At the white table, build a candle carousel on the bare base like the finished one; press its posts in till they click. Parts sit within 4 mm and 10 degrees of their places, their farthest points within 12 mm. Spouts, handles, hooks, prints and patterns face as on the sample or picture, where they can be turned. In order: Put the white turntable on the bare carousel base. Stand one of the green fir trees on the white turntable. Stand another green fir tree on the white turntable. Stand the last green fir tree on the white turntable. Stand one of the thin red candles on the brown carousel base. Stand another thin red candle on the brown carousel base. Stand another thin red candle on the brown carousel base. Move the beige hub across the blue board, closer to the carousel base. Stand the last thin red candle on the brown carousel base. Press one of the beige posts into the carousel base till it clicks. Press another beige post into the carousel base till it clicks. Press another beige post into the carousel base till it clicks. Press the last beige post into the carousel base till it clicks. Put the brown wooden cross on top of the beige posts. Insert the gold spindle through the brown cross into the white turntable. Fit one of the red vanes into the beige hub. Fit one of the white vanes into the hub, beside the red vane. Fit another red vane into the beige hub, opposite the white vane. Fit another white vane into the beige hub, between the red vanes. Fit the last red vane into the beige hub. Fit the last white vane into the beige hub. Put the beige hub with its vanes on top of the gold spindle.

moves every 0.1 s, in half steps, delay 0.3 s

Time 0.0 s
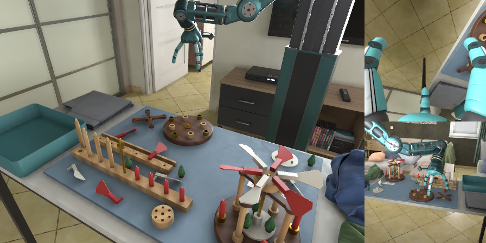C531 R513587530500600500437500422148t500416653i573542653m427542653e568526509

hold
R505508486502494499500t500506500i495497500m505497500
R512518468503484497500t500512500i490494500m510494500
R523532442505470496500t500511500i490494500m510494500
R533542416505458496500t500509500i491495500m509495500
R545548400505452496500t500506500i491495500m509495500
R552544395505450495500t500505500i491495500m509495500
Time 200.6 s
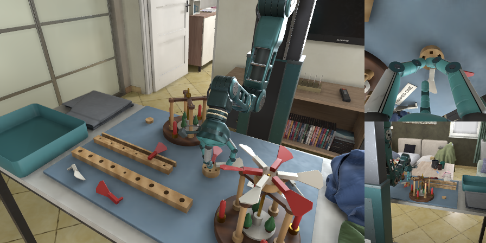C531 R526626390500600499542501591033t500492652i507504652m450529653e570600453

R500516500
R502520501
R502520501502494499500i497498499
R502520501504486499500i496497499
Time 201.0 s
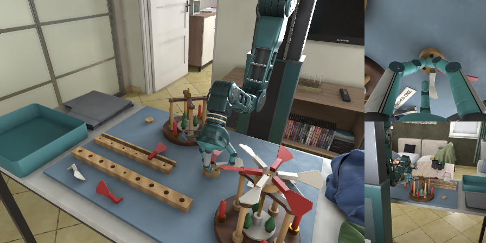C531 R526630390500600499542501591033t500492652i507504652m450529653e571600454

R502520501503486497500i495497499
R501520504503490497500i494497500
hold
Ri494496499
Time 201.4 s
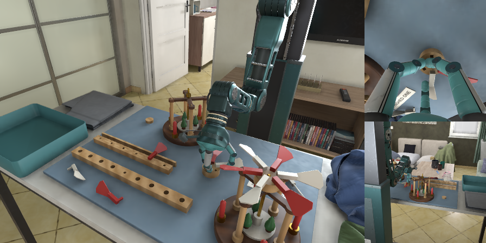C531 R526630390499600499536502593031t500493651i506504651m450529653e570600454

R502520501i495497499
Ri496498498
Ri497498498
R502520501501496498500i498499497
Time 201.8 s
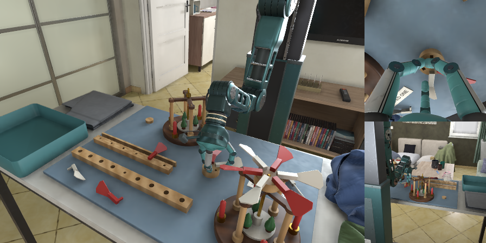C531 R526630390499600499534501594031t500492652i505503652m450529653e570600454

R502520501501494498500i499499498
R503520503504494499500i500500499
Ri499500501m501499500
hold
R503518503503500497500
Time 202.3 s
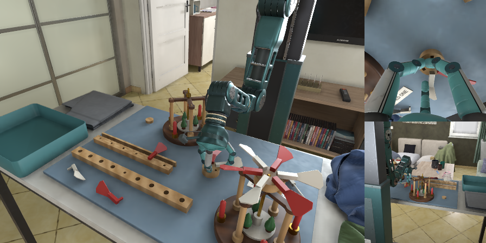C531 R526630390499600498532502595032t500493651i506504651m450529652e570600454

hold
Rt500492502i507504502m502499500
R503510503m507496500
R503502503m510494500
R502490501t500494502i505503502m510494500
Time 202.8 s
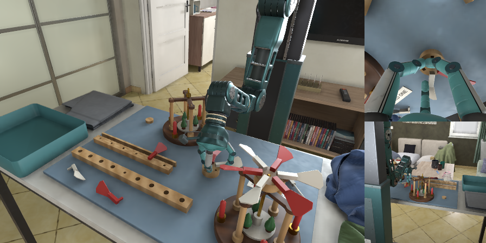C531 R526630390499600499531501595031t500493651i506504651m451528652e570600454

R501480502m510494500
R500470500m510494500
R500470500m510494500
R500482500m511494500
